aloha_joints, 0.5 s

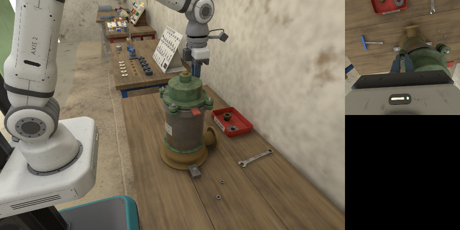R joints -8 19 98 0 63 9, 570 69 296, 1 1 -100, -3 -100 -1, 12. Torso joints 434. Base. Camera 328 -515 582, 21 79 -58, 96 -26 -2
[-0.131, 0.328, 1.707, 0.007, 1.099, 0.161, 0.11, 0.434, 0.000, 0.000, 0.000]

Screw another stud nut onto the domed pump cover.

[-0.130, 0.331, 1.703, 0.011, 1.109, 1.379, 0.00, 0.434, 0.000, 0.000, 0.000]
